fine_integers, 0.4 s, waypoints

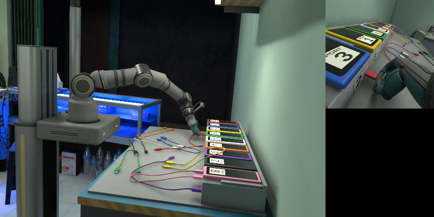R 571 223 876, 50 0 -87, -7 -100 -4, 0, tips 14 31 89, 16 44 91, 6 37 58. Base. Camera 618 -1233 1250, -16 97 -17, 98 17 6
57101,22300,87551,-30095,1186,-8018,0,1399,3139,8898,1606,4396,9058,566,3722,5774,0,0,0

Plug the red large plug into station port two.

58412,22253,87553,-29722,2574,-7968,0,1564,4132,8425,1798,3350,8468,566,3723,5451,0,0,0
